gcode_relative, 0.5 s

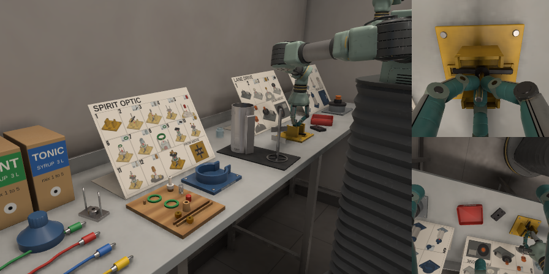R 393 -382 372, 0 0 -100, 0 100 0, 142, tips 0 -82 147, 71 41 147, -71 41 147. L 517 -15 65, 1 2 -100, -72 -69 -2, 3, tips 0 9 145, 8 -5 146, -8 -5 146. Base. Camera -372 1109 458, 78 -54 -32, -57 -82 -1

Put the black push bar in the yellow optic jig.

T1 G91 G1 X0.4 Y-0.1 Z-0.2
T2 G91 G1 X0.5 Y0.5 Z11.9 A0.0 B0.0 C0.0 S0.0
